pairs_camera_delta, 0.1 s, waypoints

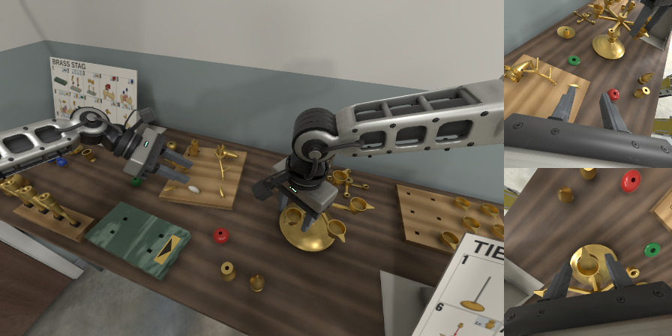R 89 100 442, 0 70 71, -65 -54 53, 56. L -166 8 516, 75 44 49, 5 71 -70, 42. Base. Head 8 45. Camera 529, 0 -71 -71

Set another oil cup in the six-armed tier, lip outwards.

R: position x=+2 y=-18 z=-20 rotation rx=-0.1 ry=+0.6 rz=+0.5 | L: position x=+1 y=+0 z=+0 rotation rx=-0.3 ry=+0.3 rz=-0.3 | base forward=+0 left=+0 turn_left=+0.0 | head pan=+0.5 tilt=+0.0
